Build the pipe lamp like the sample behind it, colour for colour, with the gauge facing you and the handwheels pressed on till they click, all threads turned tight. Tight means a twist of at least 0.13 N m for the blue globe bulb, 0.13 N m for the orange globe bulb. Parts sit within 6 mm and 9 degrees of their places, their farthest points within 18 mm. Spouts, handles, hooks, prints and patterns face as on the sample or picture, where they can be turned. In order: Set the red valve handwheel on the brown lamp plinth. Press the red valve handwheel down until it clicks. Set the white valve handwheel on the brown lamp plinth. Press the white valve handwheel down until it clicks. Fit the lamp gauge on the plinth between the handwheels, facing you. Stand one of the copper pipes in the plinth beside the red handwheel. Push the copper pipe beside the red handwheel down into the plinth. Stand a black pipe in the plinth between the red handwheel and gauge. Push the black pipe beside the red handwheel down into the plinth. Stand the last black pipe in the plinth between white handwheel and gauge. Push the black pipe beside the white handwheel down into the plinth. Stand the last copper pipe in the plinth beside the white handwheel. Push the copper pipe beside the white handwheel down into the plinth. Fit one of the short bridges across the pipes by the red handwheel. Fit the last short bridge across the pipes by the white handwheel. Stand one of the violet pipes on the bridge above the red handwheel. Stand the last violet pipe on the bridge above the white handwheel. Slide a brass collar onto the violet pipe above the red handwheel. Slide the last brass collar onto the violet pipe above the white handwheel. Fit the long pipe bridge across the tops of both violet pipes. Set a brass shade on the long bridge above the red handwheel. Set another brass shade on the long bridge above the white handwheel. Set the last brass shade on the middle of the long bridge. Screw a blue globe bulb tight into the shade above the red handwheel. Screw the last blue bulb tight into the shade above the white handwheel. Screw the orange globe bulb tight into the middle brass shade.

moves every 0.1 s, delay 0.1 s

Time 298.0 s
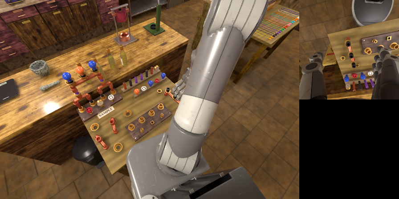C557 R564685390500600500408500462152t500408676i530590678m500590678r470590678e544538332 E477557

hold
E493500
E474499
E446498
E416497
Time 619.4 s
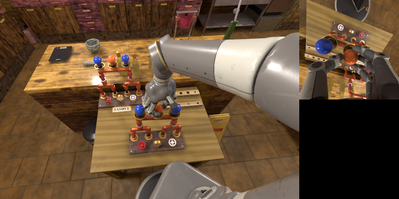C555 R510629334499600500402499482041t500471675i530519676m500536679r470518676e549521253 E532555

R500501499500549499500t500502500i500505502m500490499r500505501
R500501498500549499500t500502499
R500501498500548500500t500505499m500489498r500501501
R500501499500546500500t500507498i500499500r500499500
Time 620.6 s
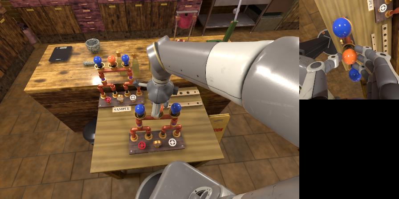C555 R509630334500600500535500594042t500468676i530523677m500534679r470523677e546521251 E532555

R499501500500547500500
R500501501500547500500m500490498
R500501502500546500500
R500501501500546500500t500506498i500501500
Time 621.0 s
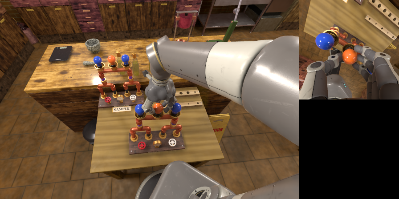C555 R509630334500600500592500539042t500469676i530523677m500534679r470523677e546521252 E532555

R500501501500547500500m500491498
R500501501500546500500m500490498
R501501502500546500500t500508498m500488497
R501501502500547500500t500510498i500499500r500498499
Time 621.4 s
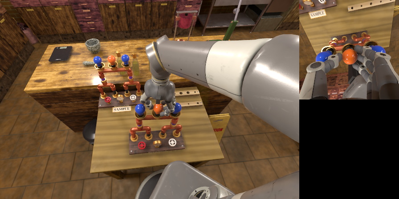C555 R509630335500600500597500478042t500468676i530523677m500534679r470523677e547521253 E532555

R502501501500547500500t500511497i500498499m500487497
R502500501501547500500r500498499
R502500501501548500500i500499500
R501501501500540500500
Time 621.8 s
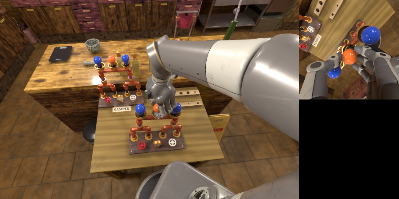C555 R509630335500600500550500413041t500469676i530522676m500533679r470521676e546521252 E532555

R501501501500521500500
R501500501500506500500
Rt500509498
hold
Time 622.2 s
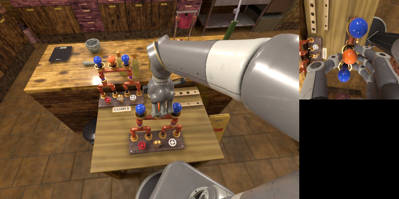C555 R510630335500600500523500403041t500469675i530522677m500534679r470521676e547521253 E532555

hold
R501501499t500507498m500489498
Rt500503499m500496499
R501500499t500499500i500501500m500501500r500501500
R501500499t500498500i500502500m500502500r500502500
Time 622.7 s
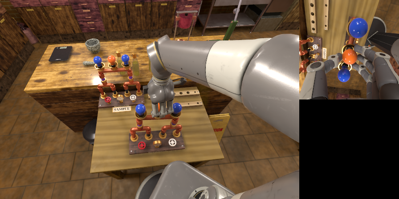C555 R510630335500600500524500403042t500468676i530522677m500534679r470521676e546521253 E532555

R501501498t500497500i500504500m500503500r500504500
R501500498500497500500t500496500i500505500m500504500r500505500
R501494499500482500500t500492500i500512501m500506500r500513501
R500489500500465500500t500494500i500511501m500502499r500512501
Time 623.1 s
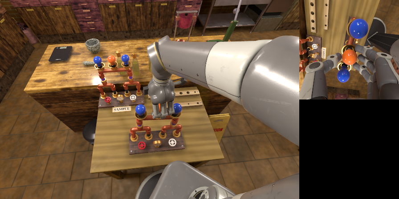C555 R510630334500600500529500404050t500465676i530526677m500538679r470525676e546521252 E532555

R500488500500458500500t500497500i500509501m500499499r500510501
R500490500500457500500t500499500r500505501
R501492500500456500500
R501495501500454500500
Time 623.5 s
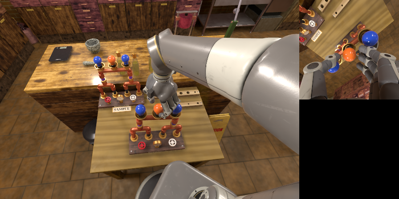C555 R510625334500600500581500441055t500460676i530537678m500539678r470536678e544521249 E532555

R500498501499452500500r500501500
R500500500499452500500
R500501500500452500500
R500500500500452500500
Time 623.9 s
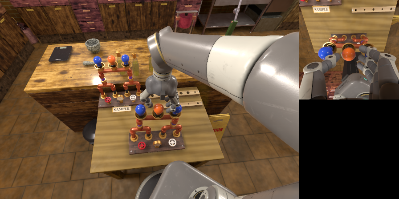C555 R510624335500600500598500520054t500460676i530537678m500538678r470538678e544521248 E532555

R500500500500452500500
R500500501500452501500
R500500500500452501500
R500499500500452500500
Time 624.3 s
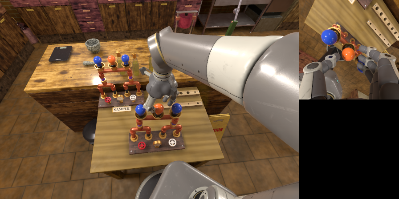C555 R510624335500600500565500576054t500460676i530537678m500538678r470538678e544521249 E532555

R499500500500452500500
R499500500500452500500
R500500500500452500500
R500500500500452500500
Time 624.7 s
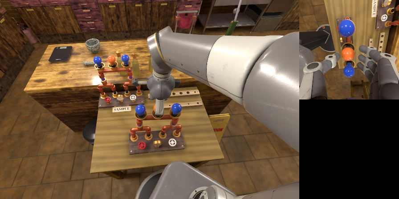C555 R510624335500600500487500599054t500460676i530537678m500538678r470538678e544521249 E532555

R500500500500452500500
R500500499500452500500
R500499499500452500500
R500499499500452500500
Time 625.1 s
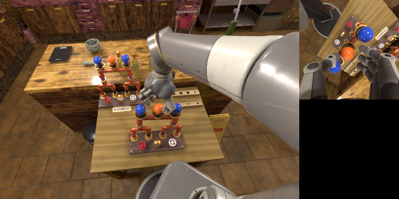C555 R510624335500600500423500564054t500460676i530537678m500538678r470538678e544521249 E532555

R500500500500452500500
R500501500500453500500
R501500500500454500500
R501500499500454500500
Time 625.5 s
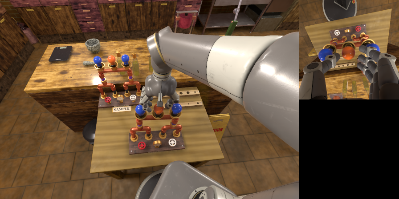C555 R509624335500600500400500505054t500460676i530537678m500538678r470538678e544521249 E532555

R500500499500454500500
R500500499500454500500
R500500500500454500500
R500502500500453500500
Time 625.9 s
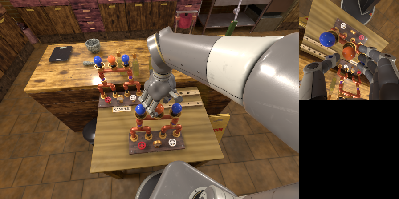C555 R510624334500600500422500438054t500460676i530537678m500538678r470538678e544521248 E532555

R501506500500451500500
R501507500500460500500
R500505500500478500500
R500503499501490500500
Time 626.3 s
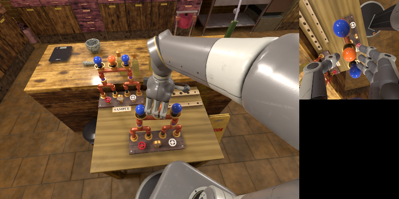C555 R510627334500600499474499403054t500460676i530537678m500538678r470538678e544521250 E532555

R500502499501493500500
R500501500500494500500
R500502501500494500500
R500503500500494500500
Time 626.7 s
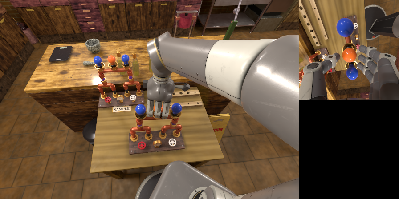C555 R510627335500600500485500401054t500460676i530537678m500538678r470538678e544521250 E532555

R500502499500493500500e506500504
R500502500500493500500
R502503501500492500500e518501510
R501503500500490500500e524502512
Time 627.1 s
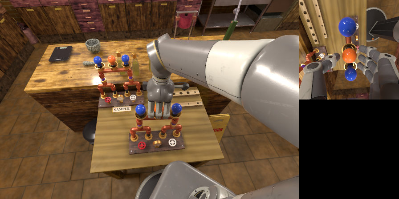C555 R510629334500600500493500400054t500460676i530537678m500538678r470538678e545521251 E532555

R501501500500489501500e528502512
R500500500500489501500e529503512
R500501500500491500500e523503511
R499502500500493500500e518503510
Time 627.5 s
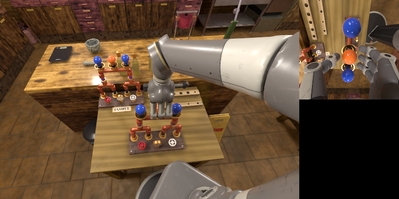C555 R510630334500600500507500400054t500460676i530537678m500538678r470538678e555522256 E532555

R499502500500494500500e515503508
hold
hold
hold
